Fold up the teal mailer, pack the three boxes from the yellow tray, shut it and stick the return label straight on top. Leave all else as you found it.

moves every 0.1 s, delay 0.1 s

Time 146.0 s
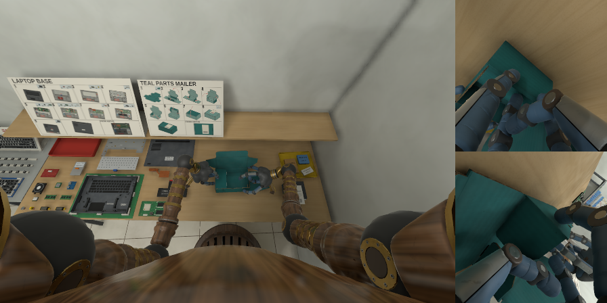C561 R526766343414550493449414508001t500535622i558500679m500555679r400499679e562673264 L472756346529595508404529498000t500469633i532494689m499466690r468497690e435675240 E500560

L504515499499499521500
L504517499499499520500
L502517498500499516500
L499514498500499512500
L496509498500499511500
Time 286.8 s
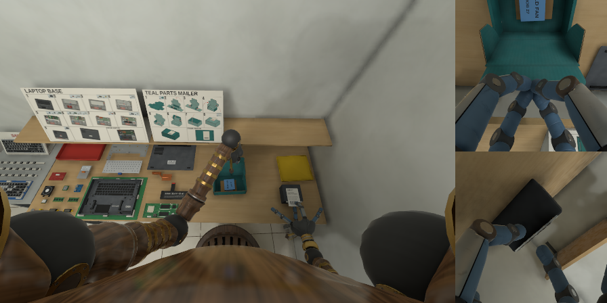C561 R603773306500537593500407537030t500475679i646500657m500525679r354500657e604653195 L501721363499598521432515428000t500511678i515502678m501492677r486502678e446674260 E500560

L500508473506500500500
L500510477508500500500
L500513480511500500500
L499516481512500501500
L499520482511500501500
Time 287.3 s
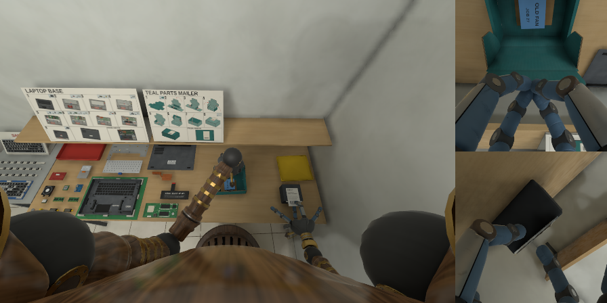C561 R603773308500537593500407537030t500475679i646500657m500525679r354500657e604654197 L501724350497592539432527432000t500511678i515503678m501493677r486502677e439676243 E500560

L499523484509500500500
L499526489507500500500
L499526494505501500500
L499525498503501499500
L499524500501500499500
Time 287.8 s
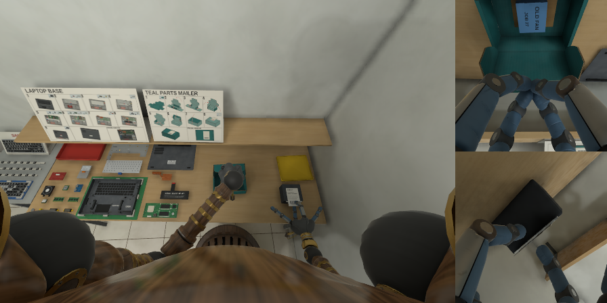C561 R603773308500538593500407538030t500475679i646500657m500525679r354500657e604654196 L502736345497587550432535436000t500511678i515502678m501492677r486502677e434675232 E500560

L498522504
L498519507501500500500
L499515508505500500500
L499512508508500500500
L499507505506500500500
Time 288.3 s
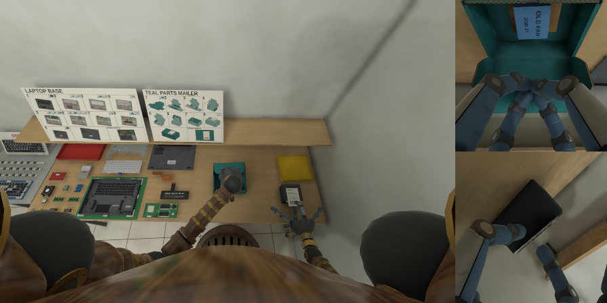C561 R603773307500538593500407538030t500475679i646500657m500525679r354500657e604654196 L501745349496583555432539438000t500511678i515502678m501492677r486502677e435675233 E500560

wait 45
Lt500498499
hold
hold
hold
hold
hold
hold
hold
hold
hold
hold
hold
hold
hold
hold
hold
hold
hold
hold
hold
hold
Rt500505500m500495500 L499486496496500499500t500501500i499500499m500498500r500501500
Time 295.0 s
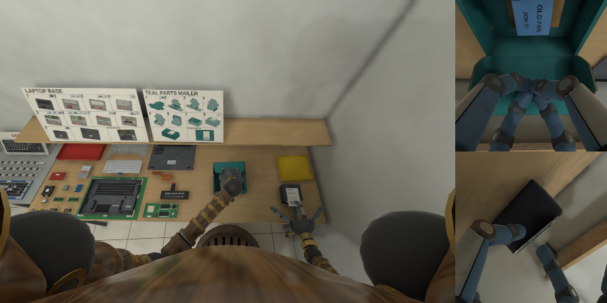C561 R603773307500538593500407538030t500475679i646500657m500525679r354500657e604654196 L501746349496582557432540439000t500511678i515502678m501492677r486502677e435675233 E500560

L499471492490500499500t500513502i511500501m500485503r488500502
Rt500505500m500495500 L499462493485500499500t500529504i525500501m500476502r475500502
Rt500505500m500495500 L500458498483500499500t500527502i527500501m500474501r478500501
Rt500505500m500495500 L500457507484500500500t500517498i520499500m500476500r479500500
Rt500505500m500495500 L498461515485500500500t500508498i510499500r489499500
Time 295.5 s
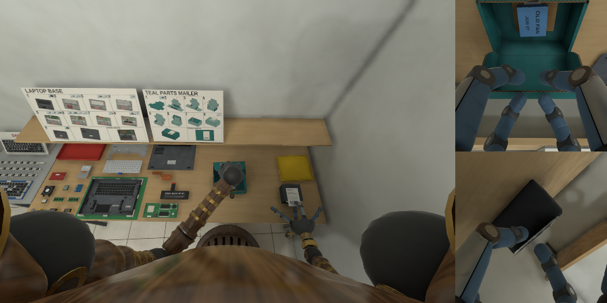C561 R603773308500537593500407537017t500482679i646500657m500519679r354500657e604654196 L502729347498593538432527431048t500538681i537502679m501470678r466502679e439675241 E500560

Rt500505500m500494500 L498472521488500500500
Rt500505500m500494500 L498482524492500500500t500502500i501499500
Rt500505500m500494500 L498489524494500500500m499499500
Rt500505500m500494500 L498492522495500500500
R499498497m500495499 L498494517496500500500i499499500r500499500
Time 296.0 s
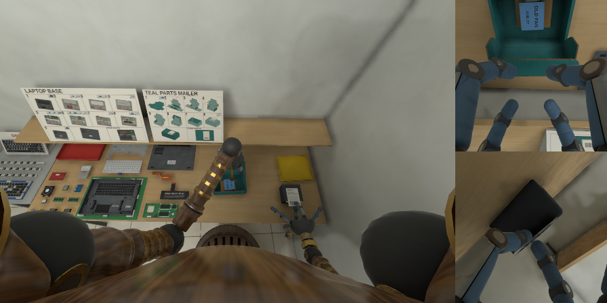C561 R603773307500538593500407538001t500491679i646500657m500511680r354500657e604654196 L501717359498598521432514428065t500542679i543501679m500458679r457501679e446674260 E500560

R499497496t500504498i498500502m500494496r502500502 L498496512496499499500
R499496494t500506495i494500505m500489493r506500505 L498502506495500499500
R499496492t500509494i493500506m500487492r508500506 L499508501494500500500
R500495488i492500506m500489494r508500506 L499512499495500500500
R499493487i492500506m500488493r508500506 L499513498496500499500
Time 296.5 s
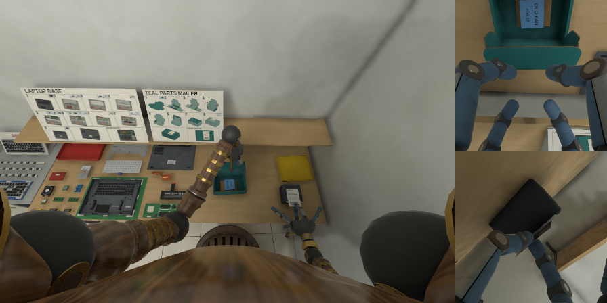C561 R603772305500538593500407538000t500492678i641500662m500509679r360500662e604652192 L501719362499599512433508427065t500542679i542500679m500458679r457500679e449672267 E500560

R499491484499500500500t500506497i492500506r508500506 L499508499
R499489480498500500500i492500505r508500505 L499502499499500500500
R499485474498499500500i492500505r508500505e508481479
R500483468496499500500t500507496i492500505r508500505e509476474
R500482465495500500500i492500505r508500505e506472470
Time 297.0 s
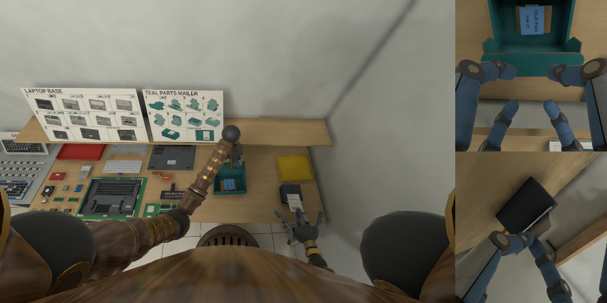C561 R603766293500541591500409541000t500492678i629500670m500508678r372500670e606643181 L501722362499600508433505426065t500542679i542500679m500458679r457500679e449672268 E500560

R498482465495500500500i491500505r509500505
R499489477i493500504r509500504
R499496493
Ri496500502r504500502
hold
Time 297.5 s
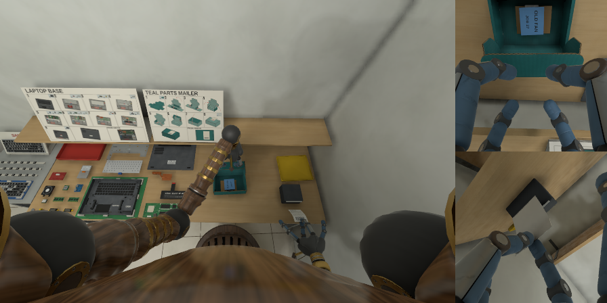C561 R603761283500547588500412547000t500492678i619500676m500508678r384500676e607635173 L501722362499600508433506426065t500542679i542500679m500458679r457500679e449672269 E500560

R498499500 L499502500
R493496499500499500500 L499513498496500499500
R488492500 L499524497493500499500
R483489502499499500500 L499526498492500500500
R479487504499498500500 L499522499491500500500
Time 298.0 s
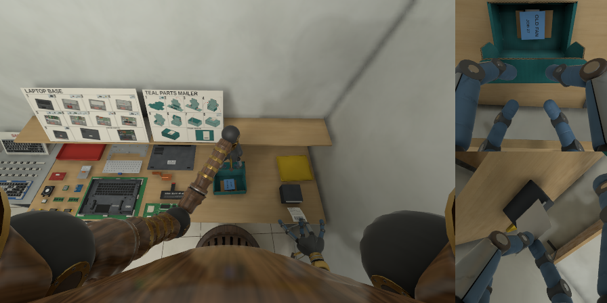C561 R598758283499547588500412547000t500492678i617500677m500508678r385500677e605634170 L501731362499600499433499426065t500542679i542500679m500458679r457500679e450671272 E500560

R478487507500498500500 L498519500493500499500
R477488509500498500500 L498518500495500499500
R477490510 L499516498
R479492512499499500500 L499513495501500500500
R480495515 L499510486505500500500i501500501
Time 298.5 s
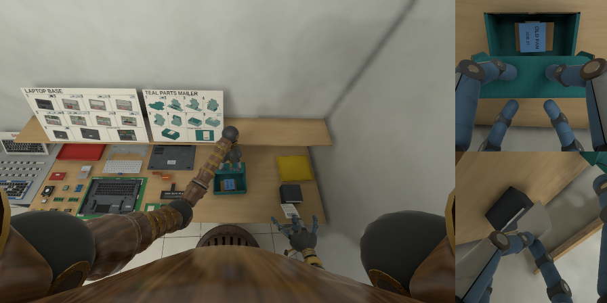C561 R587753287497548587499412548000t500492678i617500677m500508678r385500677e598634166 L501740361500600491432493427065t500542679i542500678m500458679r457500679e451670275 E500560

R481497519500499500500 L500510477508500500500
R481497523 L500512473509500500500i501500501
R482497527 L500513473510500501500
R483498530499500500500 L500514476512500501500
R483498533 L500514478513500501500i500499500r501500500
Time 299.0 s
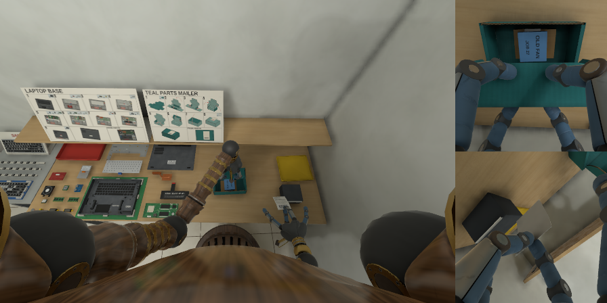C561 R577751301496549587498413549000t500492678i617500677m500508678r385500677e588642170 L502746350499600506433504426065t500542679i543501679m499457679r457500679e445675256 E500560

R484497534 L500515480513500501500
R485498533 L500517481513500500500r501501500
R487499531 L500518483512500500500m501501500
R488499529499500500500 L500519484512500501500i499498500
R490499525 L500520486512500501500m502502501
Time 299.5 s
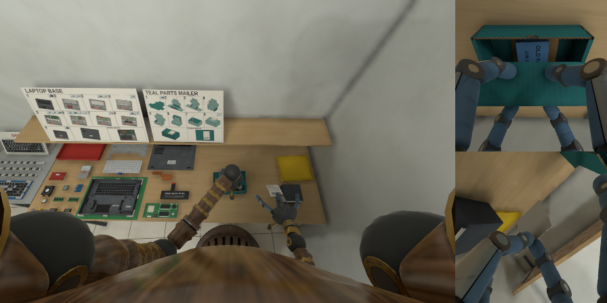C561 R570751319496549587498413549000t500492678i617500677m500508678r385500677e576652178 L502755341498596529432520429066t500542679i544501679m499457679r457499679e438675239 E500560

R492498521 L500520488511500500500i498497499
R496499512 L500518491507500500500i497497499
L500516493501500500500r501502500
L499511494492500499500i496497499m503502499
R500499500 L499507494484500499500r501500500
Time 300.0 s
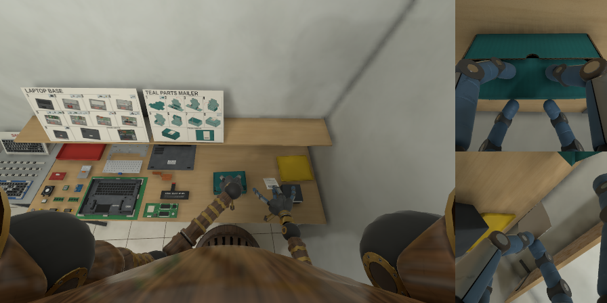C561 R567751327496550587498413550000t500492678i617500677m500508678r385500677e573655181 L502764336498592538432527432066t500542679i543500679m499457680r458500679e437675235 E500560

L500506495480500499500i499500500
L500507496481500499500i501502500m502502499
L500506498484500499500r500500499
L499505499487500500500
L499504499490500500500
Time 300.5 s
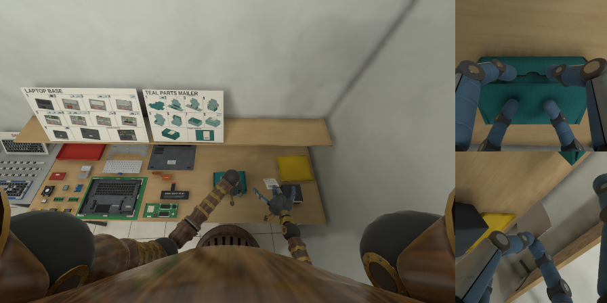C561 R567751327496550587498413550000t500492678i617500677m500508678r385500677e573655181 L503768333499600506433504426064t500542679i542500679m501459678r458500678e442675248 E500560

L499505498494500500500r499500500
L499505499497500500500m500501500
L499504499m499500500
hold
L499499499m499499501r500500501
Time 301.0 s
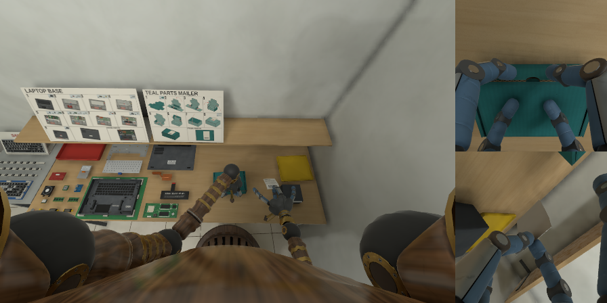C561 R567750327496550587498413550000t500492678i617500677m500508678r385500677e573655181 L502771333499600500433500426063t500542679i542500679m501459678r458500678e443675251 E500560

L499488499m499498501
Rt500506496i499500500m499488492 L498477501500501500500
L493473507500504498500
L486474515500508497500
L477475524501513496500
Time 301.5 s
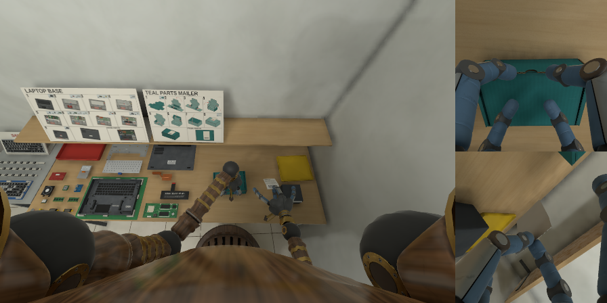C561 R567750327496550587498413550000t500492678i616500677m500507678r385500677e573655181 L499760337502600500428502431065t500542679i542500679m500458679r458500679e442675250 E500560

L471477532501517495500
L470481533501518495500
L474486529501516496500
L484492517501509498500
hold
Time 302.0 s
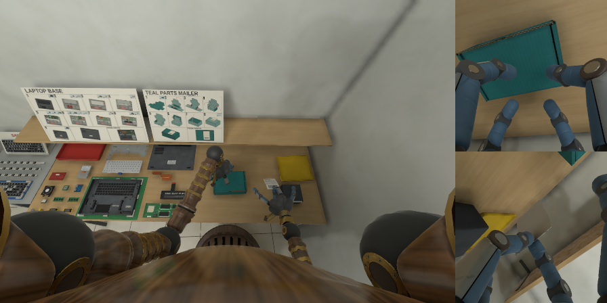C561 R567751327496550586498413550000t500492678i616500677m500507678r385500677e573655181 L487751351510599500412509454065t500542679i542500679m500458679r458500679e442675254 E500560

hold
hold
hold
hold
hold
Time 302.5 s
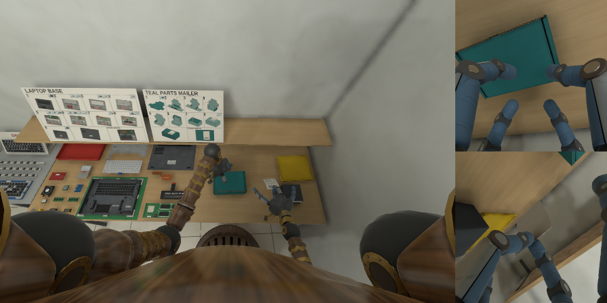C561 R567750327496550587498413550000t500492678i616500677m500507678r385500677e573655181 L486751352510600501412509454065t500542679i542500679m500458679r458500679e442675254 E500560

hold
hold
hold
hold
hold
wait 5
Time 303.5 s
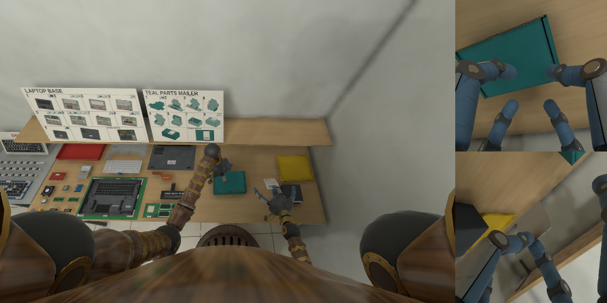C561 R567750327496550587498413550000t500492678i616500677m500507678r385500677e573655181 L487751352510600501412509454065t500542679i542500679m500458679r458500679e442675254 E500560

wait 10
R491499504e503503503 L500498501501504498500t500497500i497500500m500504500r504500500
R482499509e503504509 L500497503502509496500t500492500i492500500m500509500r510500500
R473500514499500499500e502507512 L500496504503512494500t500489500i488500500m500513500r513500500
R463499518 L500496504503513493500t500488500i488500500m500513500r513500500
R451498524499501499500 L501496504503514493500t500488500i488500500m500513499r513500499
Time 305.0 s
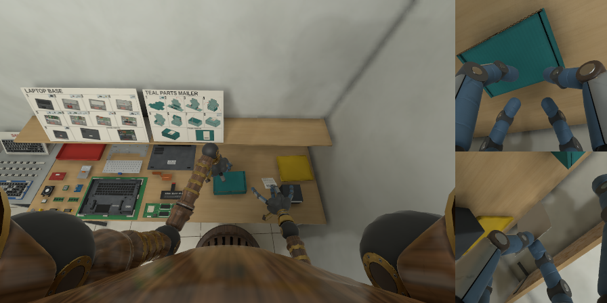C561 R562752329494551586498414551000t500492678i616500677m500507678r385500677e573656183 L487750354518598502406518470043t500532679i532500679m500469679r469500680e441675254 E500560

R442496530 L501497504504514493500t500488500i488500500m500513499r513500499
R437494532 L502497505504513493500t500493500i489500500m500506500r506500500
R436493530 L502497505503511494500t500495500i494500500m500505500r505500500
R439494522503502499500e475514521 L502497505502508496500t500498499i497500498m500503499r503500499
R451499509503501500500m500489494e480508513 L501498504501505497500t500495497i494500496m500508496r508500496
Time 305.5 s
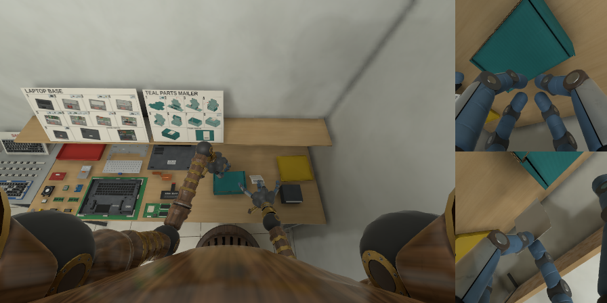C561 R537751340496551586498414551000t500492678i616500677m500507678r385500677e562663193 L489748356529596502405529492021t500520679i520500679m500480679r480500679e441675255 E500560

R458504500503499500500e486505510 L502499502t500499500i498500499m500502499r502500499
R463504498503499500500e493505512 L504500500501501500500t500497499i494500498m500504498r505500498
R464505498504499501500 L505501500t500496498i492500497m500506497r507500497
R464506497504499501500 L505502500500500500500t500494497i491500496m500508496r508500496
R468507497 L506503500t500503501i505500502m500496502r496500502
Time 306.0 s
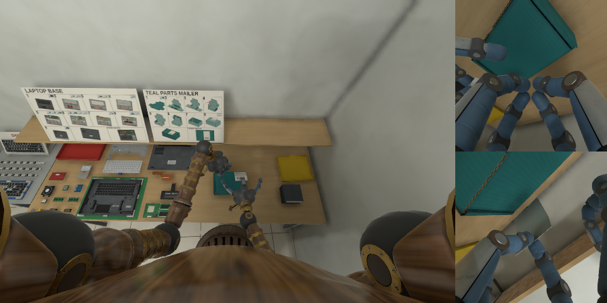C561 R516753341496545589498411545000t500492678i616500677m500507678r385500677e559667200 L491749358530595502405531495009t500515676i512500675m500487676r488500676e442675257 E500560

R477510498 L507504500t500502502i503500502m500498502r497500502
R485511497 L507506499t500504503i507500504m500495504r493500504
R493513495 L507506498m500497502r496500502
R499515493500500500500 L508505497t500501501
R501515492 L509506497
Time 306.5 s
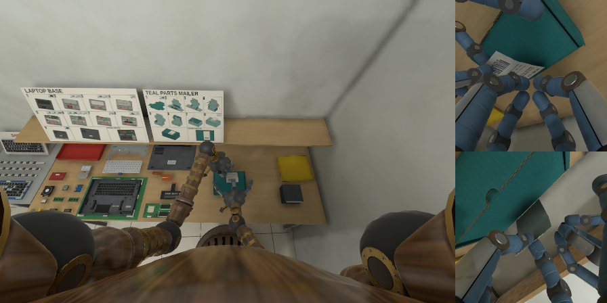C561 R507760338496544590498410544000t500492678i616500677m500507678r385500677e560669206 L496752358531595502405531495016t500518679i518500679m500482679r482500679e443674257 E500560

R501514491 L508507497
R501512491 L507506497
R501510492 L506505497
R500506495 L505504497
R500503496 L504503498
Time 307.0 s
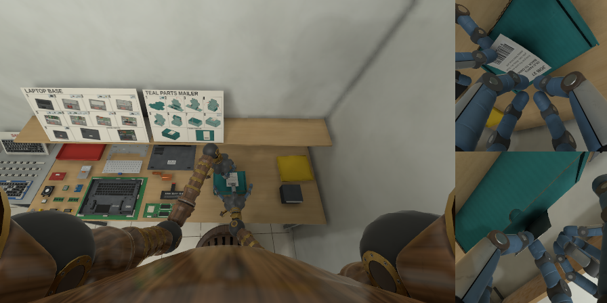C561 R507766335495544590498410544000t500492678i616500677m500507678r385500677e561670209 L499756356531595502405531495017t500518679i518500679m500482679r482500679e443674258 E500560

R500501498 L502502499
hold
L500499499
hold
hold
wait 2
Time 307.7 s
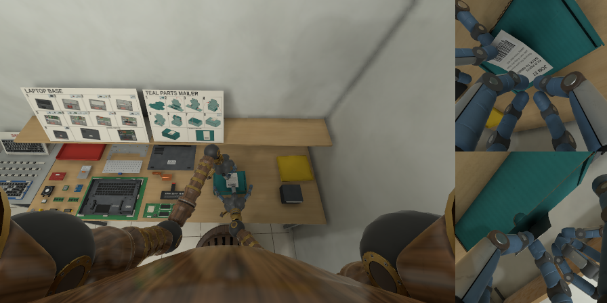C561 R507767334495544590498410544000t500492678i616500677m500507678r385500677e561670209 L500756356531595502405531495017t500518679i518500679m500482679r482500679e443674258 E500560

R501500498
hold
hold
L511509499
L522518499
L523521499
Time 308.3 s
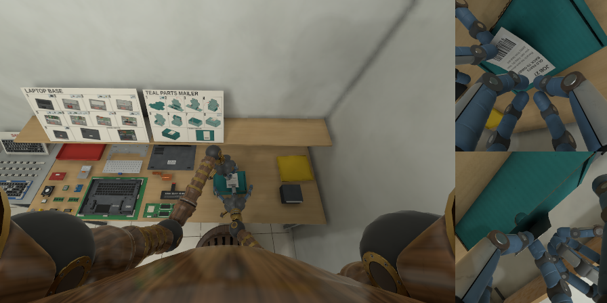C561 R507767334495544590498410544000t500492678i616500677m500507678r385500677e562670209 L506762356531595501405531495017t500518679i518500679m500482679r482500679e445674261 E500560

R500499500 L519521499
L511517499
L503513498
L499512498
Rm500488493 L499511499
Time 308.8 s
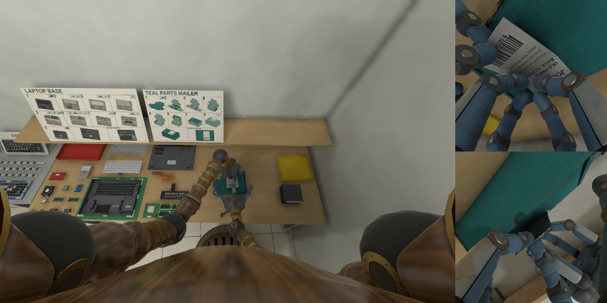C561 R507767334495544590498410544000t500492678i616500677m500507678r385500677e561670209 L510770357531595502405531495013t500515677i518500679m500482679r482500679e446673265 E500560

L499509498t500504502
L500507498t500507504
Lt500508504
Lt500510505
Lt500511505r498501501
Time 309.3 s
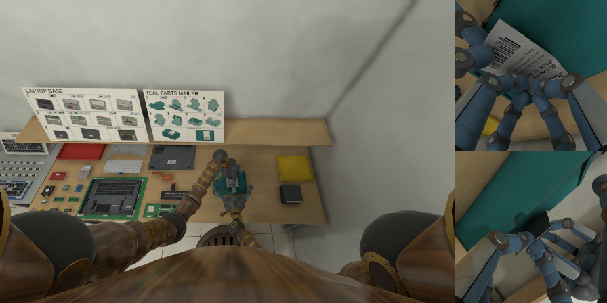C561 R507767335495544590498410544000t500492678i616500677m500507678r385500677e561670210 L510770357531595502405531495011t500513676i518500679m500482679r483500678e447673266 E500560

Lt500512506i500501500
Lt500513507r498501502
Lt500514507
Lt500515507r497501502
Lt500516508
Lt500517508
Lt500518508
Rt500505498m500491495 Lt500519509r496501502
Rt500502499m500497498 Lt500520509
Rt500499500m500501500
Rt500499500m500501500 Lt500521509r496500502
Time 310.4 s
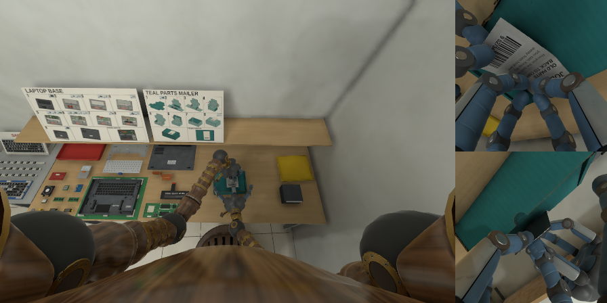C561 R507767335495544590498410544000t500491679i616500677m500508678r385500677e561670210 L510770357530595503405531495013t500514676i518500679m500482679r483501679e447673265 E500560

Rt500498500m500502500 Lt500522509
Rt500498500m500503500 Lt500523510
Rt500494499i506500497m500507500r494500497 Lt500523510r496500502
Rt500488500i516500491m500510500r483500491 Lt500523510r496500502
Rt500489499i520500488m500509501r480500489 Lt500523510
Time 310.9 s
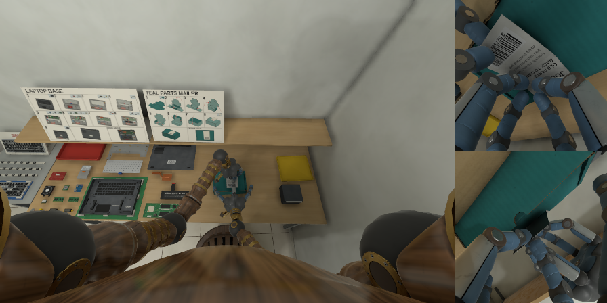C561 R507767335495544590498410544011t500483679i621500674m500513678r379500675e561670210 L510770357531595503405531495014t500515677i518500679m500482679r481500680e447673266 E500560

Rt500493499i520500487r481500488 Lt500524510
R500500498t500496499i516500489r485500489
R500500497500500500500t500497500m500503501r490500491 Li501499500r498500500
Rt500498500i506500495m500504501r493500494 Lr498499500
R500500497t500499501 Lt500524509r499499500
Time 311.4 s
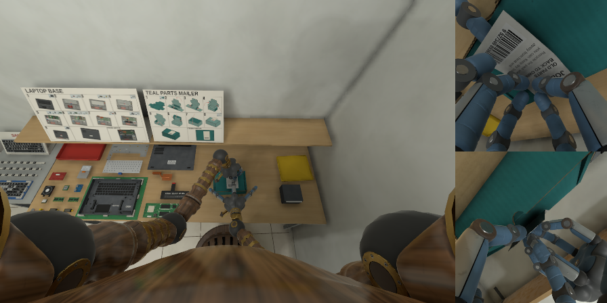C561 R507766335495544590498410544021t500477678i645500659m500518678r356500659e561670210 L510770357531595502405531495014t500515677i518500678m500482679r479500680e447673266 E500560

Rt500500501m500504502 Li501500501r501500500
R500499498i503500497m500504502 Lr502500499
Rt500501501 Lr503500499
Rt500502500m500503501 Li501501500
hold
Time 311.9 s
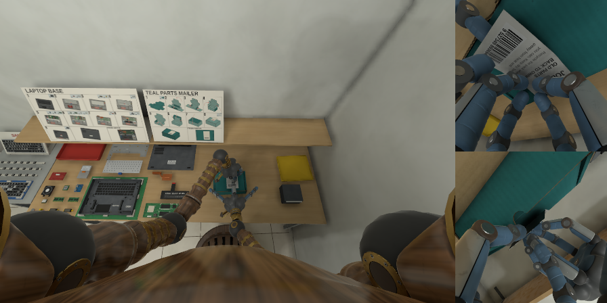C561 R507766335495544590498410544023t500477679i643500660m500520679r354500658e561670209 L510770358531595502405531495014t500516677i518500679m500482679r481500679e447673266 E500560

Rt500502500 Lt500524510
Rt500502500
Rt500502499m500502501
Rt500502499 Lt500525510
hold
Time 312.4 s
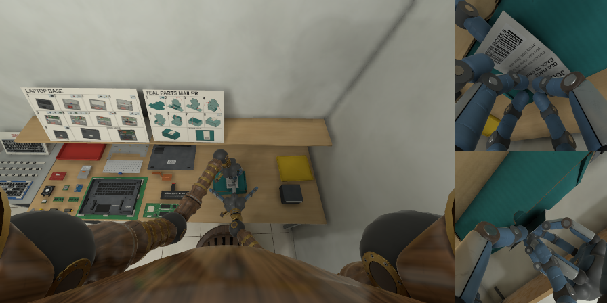C561 R507766335495544590498410544021t500479679i643500660m500520679r354500658e561670209 L510770358531595502405531495014t500516677i518500679m500482679r482500679e447673266 E500560

R500500501m500501501
hold
Rt500501500
hold
hold
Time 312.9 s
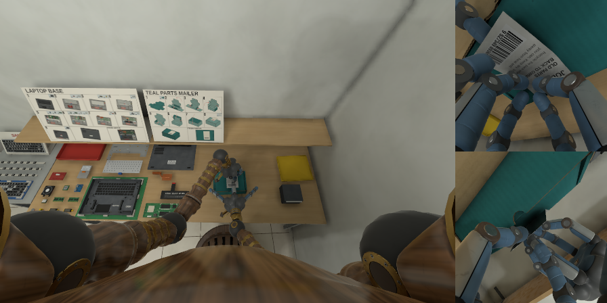C561 R507766335495544590498410544019t500481679i643500660m500520679r354500658e561670209 L510769358531595502405531495014t500516677i518500679m500482679r482500679e447673266 E500560

R500499499
hold
R500499497
R500499494m499501501 Lt500525509
R500498492t500501499m499501500
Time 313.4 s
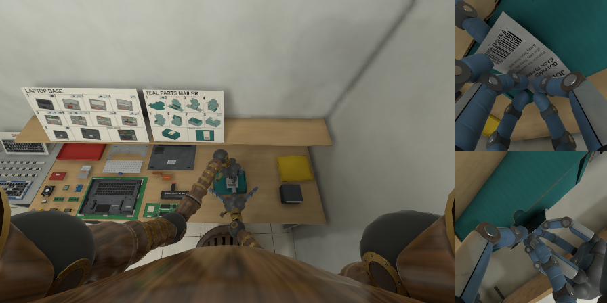C561 R507766334496544590498410544022t500478680i643500660m500521680r354500658e562670208 L510770357530595502405531495014t500516677i519500679m500482679r482500679e447673265 E500560

R500498490
R500498488m500500499 Lt500526510i499500500
R500498484t500504497
R500496486t500501500m500499500e500496488
R500496486e500496488
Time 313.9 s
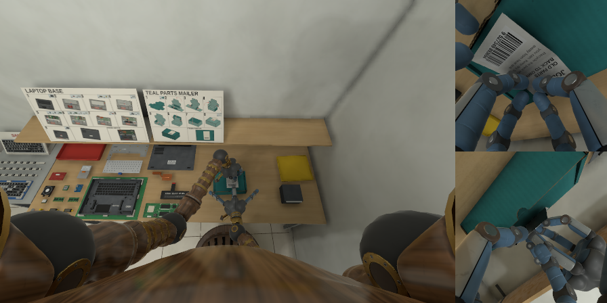C561 R507764329495544590498410544020t500481678i643500660m500520679r354500658e562668204 L510770358531595503405531495015t500516677i518500679m500482679r482500679e446673266 E500560

R502496485e504495487
R506495485e507494486 L498507497
R518494486e511492484 L498499496
R529494488e516491483 L498491493
R535494490e520490483 L498493484t500519507
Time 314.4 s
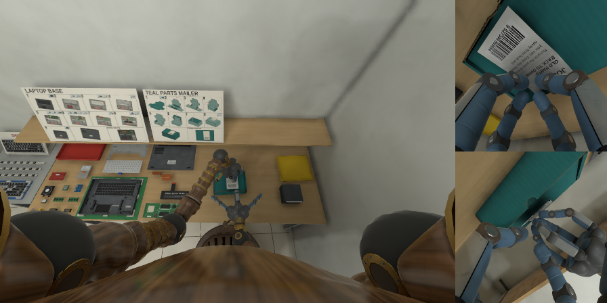C561 R517761320495544589498410544019t500481679i643500660m500520679r354500658e567664194 L510766356531595503405531495031t500533684i518500679m500482679r482500679e446673263 E500560

R539494491e521490485 L499499476t500509504
R536494493e520490488 L500506481t500503502
R532494495e518492491 L500512492t500500501
R531494498e517493493 L500517496t500498500
R531495499e517493493 L501520496t500497499
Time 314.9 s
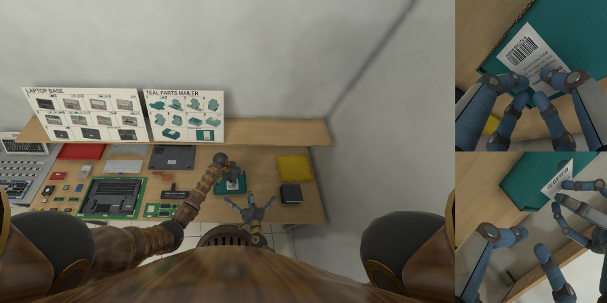C560 R537758318495544590498410544019t500481679i643500660m500520679r354500658e579659189 L509768352529596503404529495024t500525683i518500679m500482679r482500679e445674260 E500560

R531496500e517493494 L503519496t500497499
R531495500e517493495 L504513496t500501500
R529495500e516493496 L504501495t500505502
R527495500e515493497 L503491492
R524494500e515494498 L501491484
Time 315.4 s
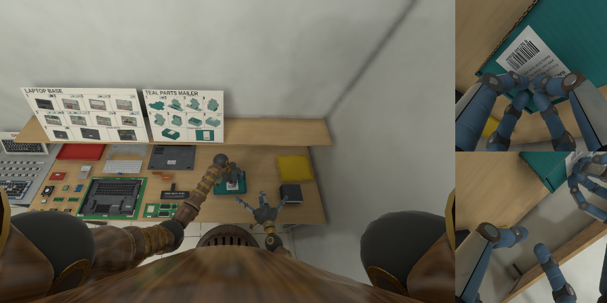C561 R550755317495544590498410544019t500481679i643500660m500520679r354500658e587654184 L510768349530595502405530495020t500522680i518500679m500482679r482500679e444674257 E500560

R522495499e514494499 L500496478t500499500
R519496499e512495500 L498504482t500497499
R516496501e510497501 L498509494t500496498
R512497503e507498501 L499513499
R510498503e505498501 L500512501
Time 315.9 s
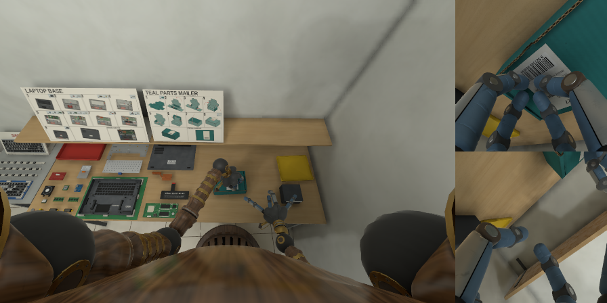C561 R561753319495544590498410544019t500481679i643500660m500520679r354500658e594652185 L510770344530595502405531495014t500515677i518500679m500482679r482500679e443675253 E500560

Re503499501 L500509499t500503502
L499505497t500506504
L500496496t500508505i501500500r498501501
L500488493t500509505
L500489484t500507503
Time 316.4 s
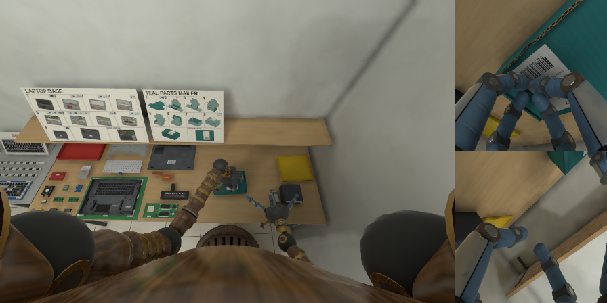C561 R562753319495544590498410544019t500481679i643500660m500520679r354500658e594652185 L510768342530595502405530495018t500520680i518500679m500482679r482500679e442675251 E500560

L500496477t500500499
L500504482t500497499
L500509493t500497499
L499512499
R500500500 L499512500
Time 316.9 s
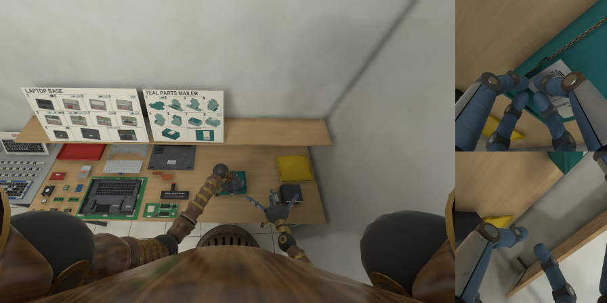C561 R562753319495544590498410544019t500481679i643500660m500520679r354500658e594652185 L511770336530595502405531495014t500515677i518500679m500482679r482500679e441675247 E500560

L499509500
L500505499t500507503
L500496503t500508504i500501501
L499487510t500509505
L498487527t500507504
